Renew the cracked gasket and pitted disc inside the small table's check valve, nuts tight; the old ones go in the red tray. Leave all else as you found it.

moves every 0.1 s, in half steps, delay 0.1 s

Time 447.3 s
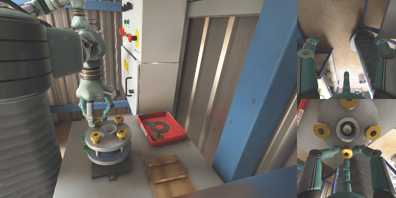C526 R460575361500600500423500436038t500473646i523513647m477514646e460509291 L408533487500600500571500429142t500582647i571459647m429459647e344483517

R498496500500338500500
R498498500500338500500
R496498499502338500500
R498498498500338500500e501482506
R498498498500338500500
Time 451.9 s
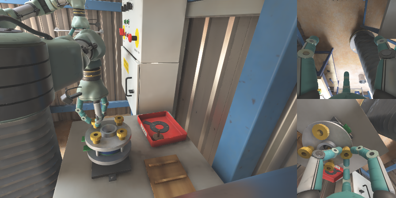C526 R460576361500600500457500590025t500479646i517510646m481511646e460514291 L408533487500600500571500429142t500582647i571459647m429459647e344483517

hold
hold
hold
hold
R498496500
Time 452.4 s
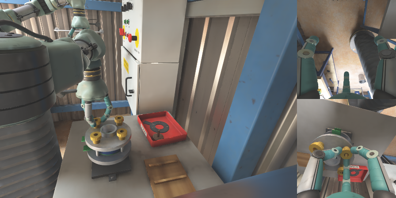C526 R460576361500600500505500600025t500479646i517510646m481511646e460515291 L408533487500600500571500429142t500582647i571459647m429459647e344483517

hold
Rt500507497i491496496m509495496
Rt500501500i499500500m501500500
R498496500500492500500t500498500i501501500m499501500
R498496500500480500500t500497500i502501500m498501500
R498496500500450500500t500497500i503502500m497501500
R498496500500410500500
R498498500500376500500i503502500m498501500
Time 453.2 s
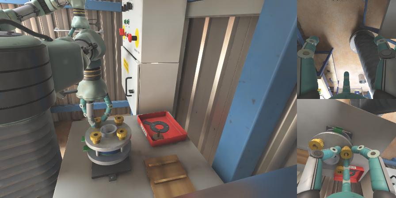C526 R460575361500600500489500599032t500475646i521512646m479512646e460515291 L408533487500600500571500429142t500582647i571459647m429459647e344483517

R496498499500356500500t500498500e503482505 Le502500500
R496498499500348500500m499501500
R498496498500344500500t500498500i501501500
R498498500500344498500
R498498500500344498500
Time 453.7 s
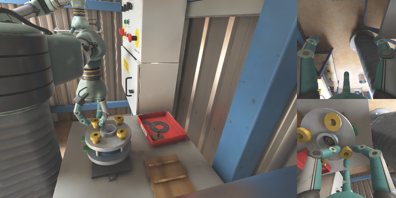C526 R460575361500600500411500545037t500473646i523513646m477513646e460512291 L408533487500600500571500429142t500582647i571459647m429459647e344483517

R498498500500344500500
R498496500500344500500e502484502
R498498498500344500500
R498496500500344500500
R496498499500344500500e501480506
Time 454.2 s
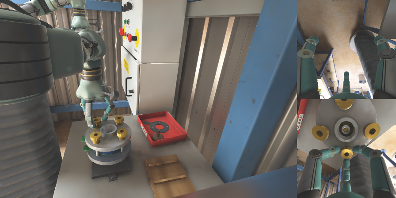C526 R460575361500600500418500442038t500473646i523514646m477513646e460509291 L408533487500600500571500429142t500582647i571459647m429459647e344483517

R498498500500344500500
R498498498500344500500
R498496500500344500500
R498496498500344500500
R498496498500344500500
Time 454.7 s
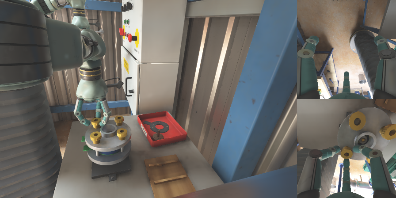C526 R460575361500600500512500401038t500473646i523514646m477513646e460506292 L408533487500600500571500429142t500582647i571459647m429459647e344483516

R498498498500344500500e501480506
R498498500500344500500
R498498500500344500500
R498498500500344500500
R496496501500344500500
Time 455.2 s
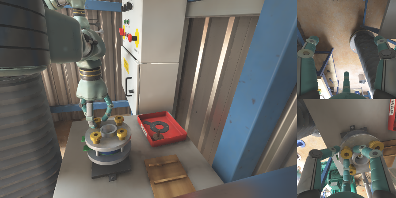C526 R460575361500600500593500464038t500473646i523514646m477513646e460503292 L408533487500600500571500429142t500582647i571459647m429459647e344483516

R496496501500342500500e502478510
R498496500500342500500
R498498498500344500500
R498498498500370500500
R498498498500416500500
